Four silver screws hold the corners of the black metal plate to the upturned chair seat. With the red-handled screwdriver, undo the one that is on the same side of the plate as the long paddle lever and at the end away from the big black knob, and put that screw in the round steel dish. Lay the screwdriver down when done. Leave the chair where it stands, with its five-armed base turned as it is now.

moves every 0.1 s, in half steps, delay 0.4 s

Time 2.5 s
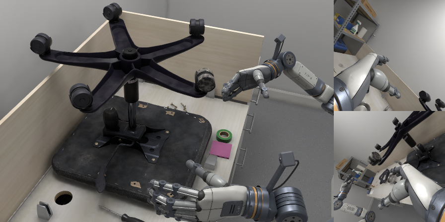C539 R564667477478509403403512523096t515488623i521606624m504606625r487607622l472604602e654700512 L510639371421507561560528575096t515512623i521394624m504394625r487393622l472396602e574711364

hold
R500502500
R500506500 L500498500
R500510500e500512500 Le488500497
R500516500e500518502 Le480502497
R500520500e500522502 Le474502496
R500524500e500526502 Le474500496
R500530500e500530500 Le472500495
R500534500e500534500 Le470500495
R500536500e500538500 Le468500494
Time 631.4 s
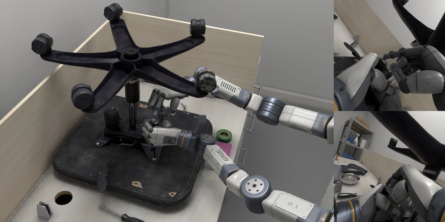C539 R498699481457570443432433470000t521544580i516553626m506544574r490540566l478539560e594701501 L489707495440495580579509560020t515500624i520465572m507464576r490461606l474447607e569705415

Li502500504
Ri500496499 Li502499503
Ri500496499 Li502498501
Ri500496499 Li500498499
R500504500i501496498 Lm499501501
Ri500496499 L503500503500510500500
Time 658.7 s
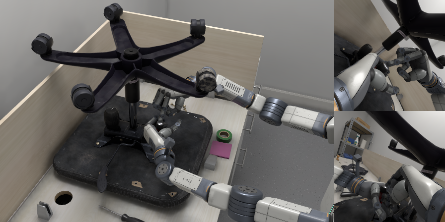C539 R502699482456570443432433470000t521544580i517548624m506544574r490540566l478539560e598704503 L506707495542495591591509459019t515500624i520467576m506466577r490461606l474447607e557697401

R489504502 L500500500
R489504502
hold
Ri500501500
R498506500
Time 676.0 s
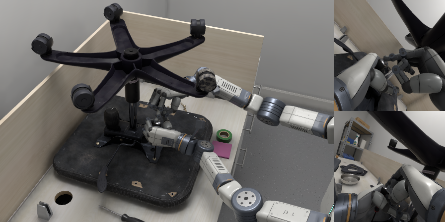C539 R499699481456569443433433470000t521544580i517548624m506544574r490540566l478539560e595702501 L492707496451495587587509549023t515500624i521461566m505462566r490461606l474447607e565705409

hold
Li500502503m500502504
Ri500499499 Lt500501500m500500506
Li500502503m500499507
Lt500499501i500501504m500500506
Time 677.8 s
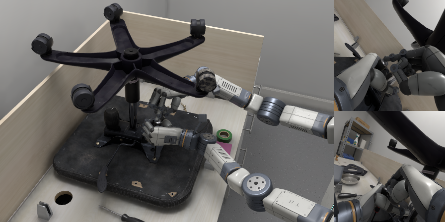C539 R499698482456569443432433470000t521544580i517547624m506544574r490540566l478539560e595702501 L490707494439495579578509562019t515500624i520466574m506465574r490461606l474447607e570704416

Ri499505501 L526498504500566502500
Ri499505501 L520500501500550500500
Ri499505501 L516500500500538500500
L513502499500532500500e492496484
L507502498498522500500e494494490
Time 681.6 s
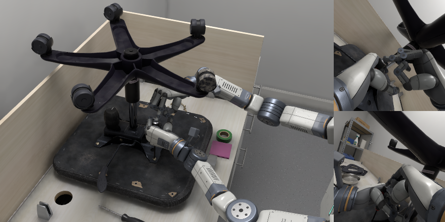C539 R500699482456569443433433470000t521544580i517550625m506544574r490540566l478539560e596703501 L496707497478494597597510522026t515501624i521460565m506461565r490461606l474447607e557706396

R498504500
R498504500 L497504497502498500500
Ri499503501 L498504500
hold
Ri499503500
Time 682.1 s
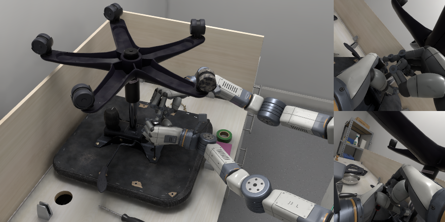C539 R500699482456569443433433470000t521544580i517549625m506544574r490540566l478539560e596703501 L490707495439496579579510561025t515501624i520460564m505461564r490461606l473448607e570704415

Ri500500499 Li500502503m500501505l501499500
Lt500503500m500500507l501498499
Ri499502500 Lt500502500i500502503m500500507l501497499
Ri500502500 Lt499500500i500502503m500499507
Lt500498500i500502503m500501504l500500501
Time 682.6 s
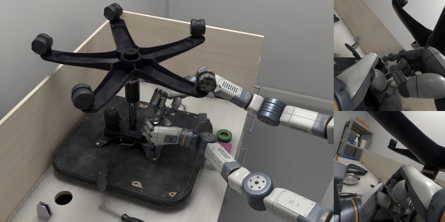C539 R500699482456570443432433470000t521544580i517551625m506544574r490540566l478539560e596703501 L490707495438495578578509562025t515500624i520459564m505461564r490461606l474448607e570704416

Ri499502500 Li500502503m500503501
Ri499503500 Lt500502500i499502503m500504499
Lt500502500l501501500
Lt500499500i499502502
Ri499504500 Lt500498500i500501501
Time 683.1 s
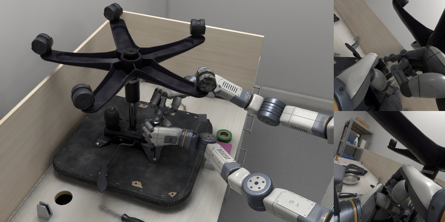C539 R500699482456569443432433470000t521544580i517549625m506544574r490540566l478539560e596702501 L490707494438495578578509562023t514501624i520463570m505461574r490461606l474446606e570704416

hold
Ri499504501 Lt500502500m500500499
Lt500501500
Ri499504501 L500500502500504500500t501500500
Ri499505501 L505498503500518500500t500499500i500501500
R499502498 L511498505500534500500
R499502498 L519498507500550500500t500501500e447506415
L527496509500568502500t500501500e448494409
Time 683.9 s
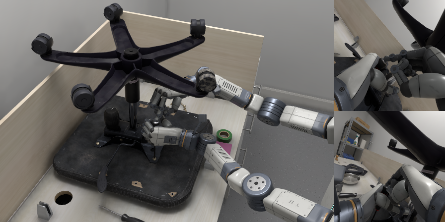C539 R500699482456570443432433470000t521544580i517550625m506544574r490540566l478539560e596702501 L490707494438495579578509562020t515501625i519466573m505465573r490461606l474447607e570704416

L528498505500564500500t500499500
L520502501500546500500t500499500i500499500
L516500502500534500500
R500504500 L512502501500530500500t500501499i500498499e496500485
L506502499t500501500
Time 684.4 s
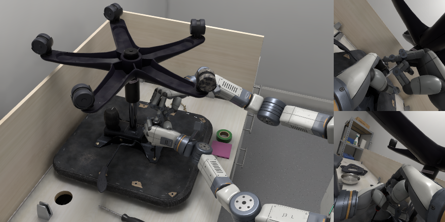C539 R500699482456570443432433470000t521544580i517550625m506544574r490540566l478539560e596702501 L495706497471495596595510529020t515501625i519467574m505465572r490461606l474447607e559706399

Lt500500499
R498502501 L500500500500500500500t500499500i500501500
Lt500499500i500502500
Li500503500
L500500500500500500500i501500495m500498496
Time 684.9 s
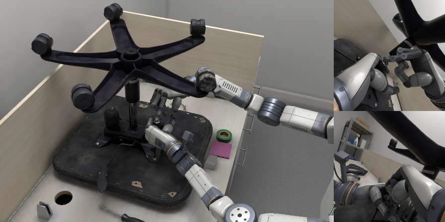C539 R500699482456570443432433470000t521544580i517550625m506544574r490540566l478539560e596703501 L500706497502494600600509498020t515500624i519465573m505465572r490461606l474447607e556706391

Lm500499495
Lm500499495
Li500500499m500499494
Lm501499494
hold
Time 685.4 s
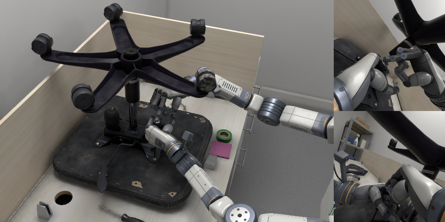C539 R500699482457570443432433470000t521544580i517550625m506544574r490540566l478539560e596702501 L500706497503495600600509498019t515499624i520466571m505464571r490461606l474447607e556706391

Ri499503500
Lm500498497
Lm499497499
hold
hold
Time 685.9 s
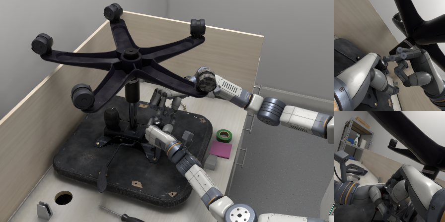C539 R500699482456570443432433470000t521544580i517551625m506544574r490540566l478539560e595702501 L500706497503495600600509498019t515500624i520466569m506465567r490461606l474447607e556706391

L492502500500484500500
Ri499502500 L484502500500468500500e507506520
L475504500500450500500
L470504497500432500500i500500499m501497497
L472506495498434500500
L479506493499446498500
L483504492500456498500
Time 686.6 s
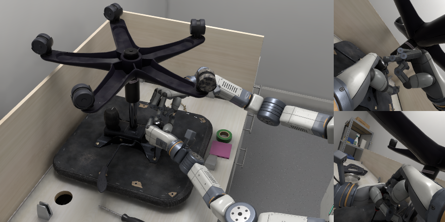C539 R500699482456570443432433470000t521544580i517551625m506544574r490540566l478539560e595702501 L498706497492494599599509509020t515500624i520466569m505464567r490461606l474447607e556706393

L489504493502470500500
R500504500 L497502497m499498497
Lm498498497
R498502500
Li500500504m498501501
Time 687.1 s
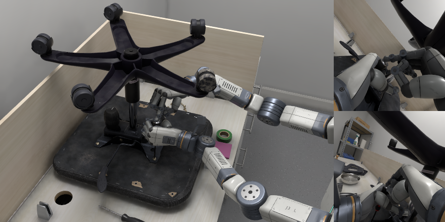C539 R500699482456570443432433470000t521544580i517550625m506544574r490540566l478539560e595702501 L490707495443496582582509557020t515500624i520465568m506463567r490461606l474447607e567705412

Li500500505m500501505
Ri499504501 Li500500505m501500506
Lm503499508
Lm502501505
Lm500502502
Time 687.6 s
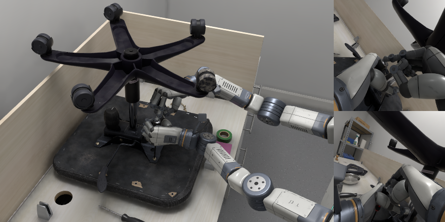C539 R500699482456570443432433470000t521544580i517549625m506544574r490540566l478539560e596702501 L489707494438496579578509562020t515500624i520466571m504464569r490461606l474447607e571704416

Lm499502499
hold
hold
Lm500500499
Ri499502500
hold
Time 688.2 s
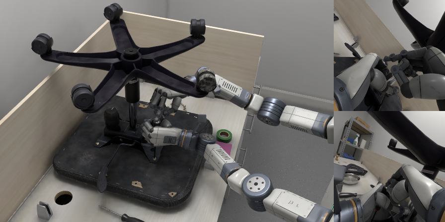C539 R500699482456570443432433470000t521544580i517550625m506544574r490540566l478539560e596702501 L489707494439495579578509561019t515500624i520466574m506465575r490461606l474447607e570705416

hold
Ri499504500 L505500503500516500500
L511498507500534500500
R499504498 L515498506500550500500e443506412
Ri499503500 L525498508500564502500
R500502500 L526500504500564500500
L520500501500548500500
L515500499500534500500
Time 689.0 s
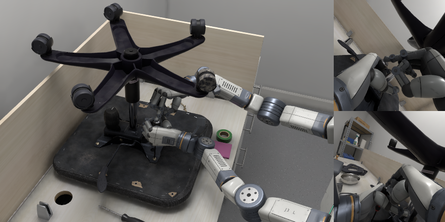C539 R500699482456570443432433470000t521544580i517550625m506544574r490540566l478539560e595702501 L492707496458495591590509542019t515499624i520466574m506465574r490461606l474447607e562707404

R500504500 L513500499500528500500e494500482
L507502498500524500500e497498489
R500502500 L504502499500514500500
hold
L500500500500502500500
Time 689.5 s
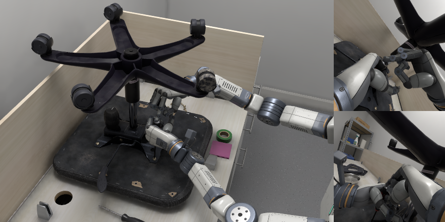C539 R500699482456570443432433470000t521544580i517550625m506544574r490540566l478539560e596702501 L499707497499494600600509502019t515500624i520466574m506465574r490461606l474447607e556707392

Ri499503500
hold
hold
Ri499504500 Li500499496m500499494
hold
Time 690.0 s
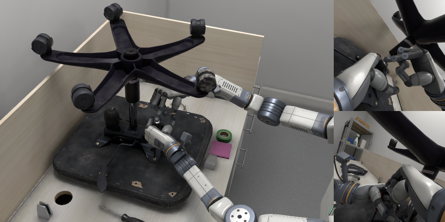C539 R500699482456570443432433470000t521544580i517550625m506544574r490540566l478539560e596702501 L500707497506495600599509495019t515500624i520466574m506465574r490461606l474447607e556707391

Li500498497
Li500498497m500499495
Lm499499495
Li500498497m499498496
Ri500502500 Li500498498m499497498
Li500497498m500496499
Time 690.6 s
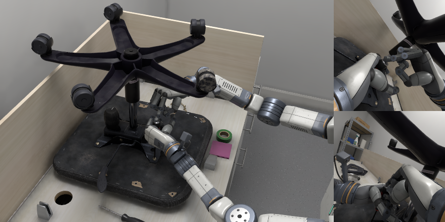C539 R500699482456570443432433470000t521544580i517551625m506544574r490540566l478539560e596702501 L500707497506495600599509495020t515500624i520464570m506464569r490461606l474447607e556707391

Ri500501500 Lm500496500
Lt500501500i501497498m501496500
R500502500 Lm501496500l501501499
Lt500500501i501498497
L500500500500500500500t500499500m501497498
L500498500500498500500
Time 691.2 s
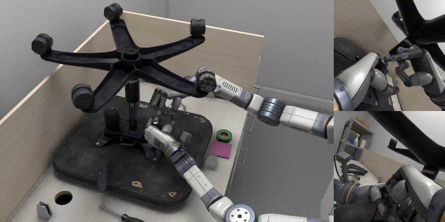C539 R500699482456570443432433470000t521544580i517551626m506544574r490540566l478539560e596702501 L500707497506495600599509495023t515500624i520461566m505461565r490461606l474447607e556707392

Ri500501500 L496498501502488500500
L492498500502478500500
Ri499500499 L489500502500472500500
L484500500498460500500
L474500498500440500500
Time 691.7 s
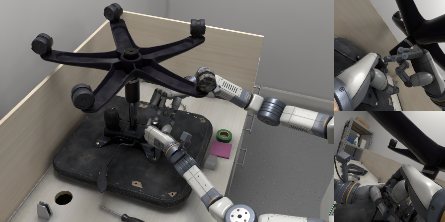C539 R500699482456570443432433470000t521544580i517551625m506544574r490540566l478539560e596702501 L500707497504495600600509497025t515500624i521459565m506460565r490461606l474448606e556707392

L472502495498434500500
L479502495498444500500
Ri499502500 L483502494500454500500
L489502495500468500500
hold
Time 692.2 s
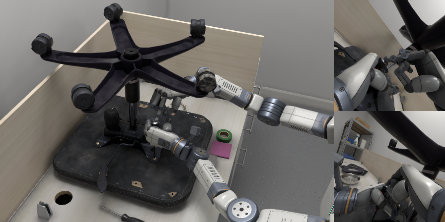C539 R500699482456570443432433470000t521544580i517550625m506544574r490540566l478539560e596702501 L494707496471494595595509530025t515500624i521459565m506460565r490461606l474448606e559707399

Ri499503500
hold
Ri499503500
Ri499504500 Li500502503m500500506l500499501
R498502500 L500502500500498500500m500499507
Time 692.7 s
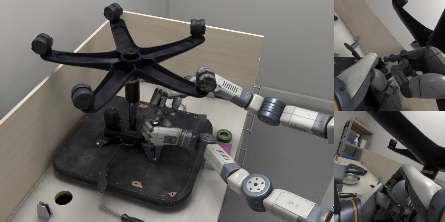C539 R500699482456570443432433470000t521544580i517549625m506544574r490540566l478539560e596702501 L489707494439495579579510561025t515500624i521459565m507460565r490461606l474448606e570705416

Li500502503m500499507l500499502
Lt500502500i500502504m500499507l501500500
Ri499504501 Lm500501504
Ri499505501 Lt500501500i500502503m500504501
Lt500499500i499502502m500505499
Ri499505501 Li499503501
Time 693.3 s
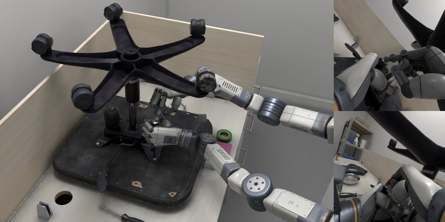C539 R500699482456570443432433470000t521544580i517549625m506544574r490540566l478539560e596702501 L489707494438495579578509562024t515499624i521461568m507460572r490461606l474447608e570704416

Lt500502500i499503501m500501499
Lt500501500i499503500
Ri499505501 Lt500499500i499501499
Lt500498500i500499498
Li501497499
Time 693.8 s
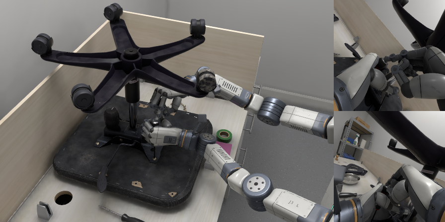C539 R500699482456570443432433470000t521544580i517550625m506544574r490540566l478539560e596702501 L489707494439495579578509562020t515500624i520465573m507465575r490461606l474447607e571705416

L501500502500510500500t500501500i502496500
Ri499505501 L507498506502526500500t500501500i502496500
L513498505502538500500t500500499
L521498505500556500500t500499500i500501500
L527498507500568502500i499503501e453500412
L522500501500556500500i497505499
L516500502498538500500t500501500i497505498
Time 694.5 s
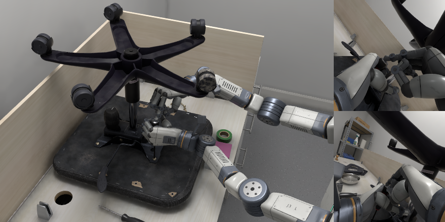C539 R500699482456570443432433470000t521544580i517551626m506544574r490540566l478539560e595702501 L491707496449494586585509551022t515501625i521462572m507464574r490461606l474447607e564707407

Ri499504500 L512500501500528500500t500501500i497504498
L511500498500526500500t500500499i499501499e497504485
L509502498500520500500t500499500i501498500e496498491
L504502499500510500500i503495502
Li503495502
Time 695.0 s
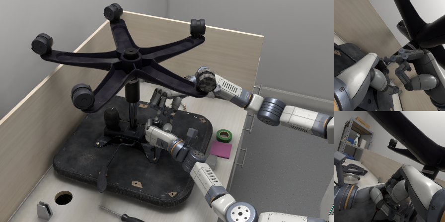C539 R500699482456570443432433470000t521544580i517551625m506544574r490540566l478539560e595702501 L498707497490495599599509510019t515500625i519466572m507464574r490461606l474447607e557707393

Lt500501500i503495502
Ri499503500 L500500500500500500500t500501500i502496500
R500502500i500502500 Li500499497m499500496
Ri500501500 Li498501493m499500494
Lm499500494l500501499
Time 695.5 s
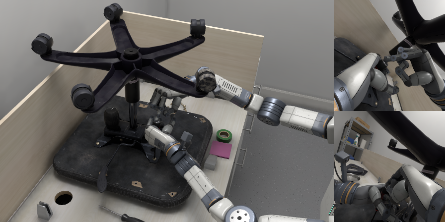C539 R500699482456570443432433470000t521544580i517551625m506544574r490540566l478539560e595702501 L500707497505495600599509496020t515499624i521464573m507464574r490461606l474447607e556708391

Lt500501500m499499495
Ri499502500 Lm499499495
Ri499502500 Lt500499500
Lm500498496
Lm501498497
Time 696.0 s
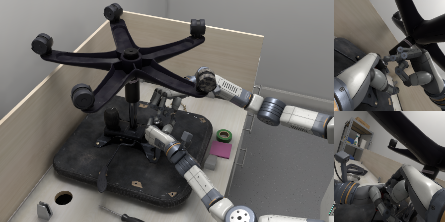C539 R500699482456570443432433470000t521544580i517550625m506544574r490540566l478539560e596702501 L500707497505495600599509496022t515500624i521462569m506464569r490461606l474448607e556707391

Lt500502500m501497498
hold
hold
L494500499502488500500
L488500499502476500500
L487500501500470500500
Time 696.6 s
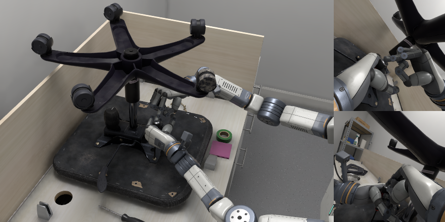C539 R500699482456570443432433470000t521544580i517550625m506544574r490540566l478539560e596702501 L500707497505495600600509496023t515501625i520463568m506464567r490461606l474448606e556707391

L482500500500454500500
L472502497500436500500
L472502495500436500500
L479502493500446500500
L483504492500456500500
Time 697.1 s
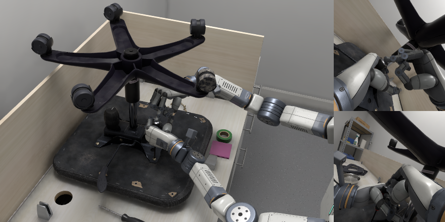C539 R500699482456570443432433470000t521544580i517550625m506544574r490540566l478539560e596702501 L497707497486495599599509514024t515502625i520463568m506463567r490461606l474448606e557707393

L491502496500472500500
hold
L498502500502498500500
hold
hold
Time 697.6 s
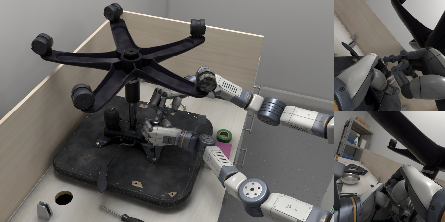C539 R500699482456570443432433470000t521544580i517550625m506544574r490540566l478539560e596702501 L490707495441495580580510559024t515502625i520463568m506463567r490461606l474448606e568706412

Ri499504500 Lt500501499i500502503m500502504
Lm500501505
Lt499500500i500501504m500500507
Lt499502500i500501503m500500505
Ri499504501 Lt500501500i500502503m500501502
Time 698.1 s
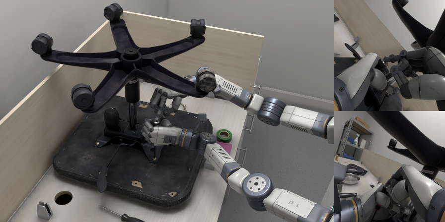C539 R500699482456570443432433470000t521544580i517549625m506544574r490540566l478539560e596702501 L489707494438495579578509562024t515502624i520463569m506464568r490461606l474448606e571704416

Lt500499500
Ri499505501 Lt501496500
Li499500500
Lt500501500
Lt500501500
Lt500499500
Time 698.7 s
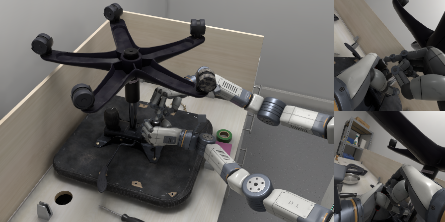C539 R500699482456570443432433470000t521544580i517550625m506544574r490540566l478539560e596702501 L489707494439495579578509561022t514503624i520466574m506465574r490461606l474448606e570705416

hold
L502500500500502500500
L505498503500516500500
L511498507500532500500
L517498506500548500500e448510417
L525498506500564500500e448500409
L526500504500564500500e463498425
L520502501500546500500e483502453
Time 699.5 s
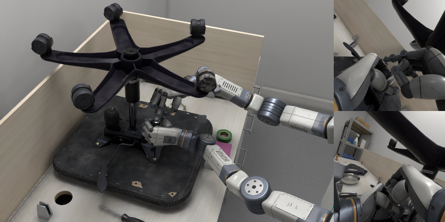C539 R500699482456570443432433470000t521544580i517550625m506544574r490540566l478539560e596702501 L490707495443495582582509557019t515500624i519466574m506465574r490461606l474448606e568706412

L515500499500532500500e489502477
L511500498500528500500i501499500e494500484
L508500500500526500500l501499501e496498491
L504502499500516500500
Ri499503500
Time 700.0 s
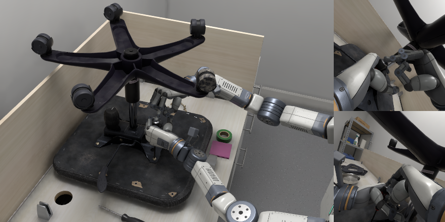C539 R500699482456570443432433470000t521544580i517551625m506544574r490540566l478539560e596702501 L498707497488495599599509513019t515500624i519466574m506465574r490461606l474448606e557707394

L500500500
Li499501500
Li499499496m499499494
Ri499502500
hold
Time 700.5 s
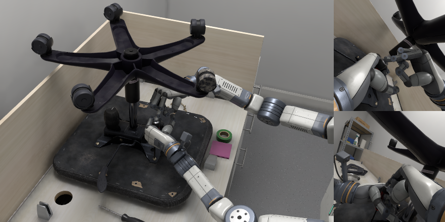C539 R500699482456570443432433470000t521544580i517551625m506544574r490540566l478539560e596702501 L500707497506495600599509495019t515499624i520465574m506465574r490461606l474447607e556707391

Li501498497m500498496
Lm500498497
Li501498497m500497497
Li500498498m501497498
Li500497498m501497498
Li499497498m501497498
Ll500501499
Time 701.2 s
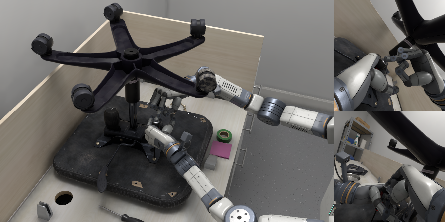C539 R500699482456570443432433470000t521544580i517550625m506544574r490540566l478539560e596702501 L500707497505494600599509495021t515499624i520463568m505463566r490461606l474447607e556707391

Li499498497m500497498
Lm499497497l500501498
Ri500501500 Li501499496l501501499
L498500500500498500500
L494500499500488500500
L492500500500478500500e506510508
R500502500 L489500502500474500500
L484500500500464502500
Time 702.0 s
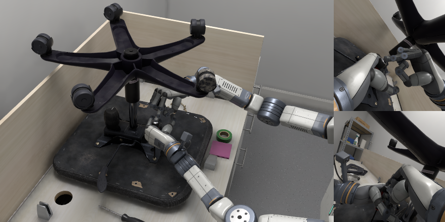C539 R500699482456570443432433470000t521544580i517551625m506544574r490540566l478539560e596702501 L500707497505494600599509495024t515500624i520460565m505461564r490461606l474448606e556707391

L476500498500442502500
Ri499501500 L472502495498434500500
L477504492498442500500i500497499m500498500l500498502
L481502493500452500500i500496500m500497500l501499502
L487502495500466500500m500496500l501499501
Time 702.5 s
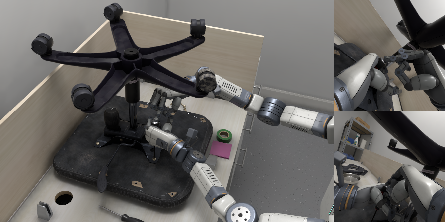C539 R500699482456570443432433470000t521544580i517551625m506544574r490540566l478539560e596702501 L497707497484494599598509517024t515500624i520460564m505461564r490461606l474449606e558708395

L497502497500484500500t500502500m500496500l502499500
Lt500501500
Li501498497m500497498l501500499
hold
Lt499502500i500502503m500501505l500502499
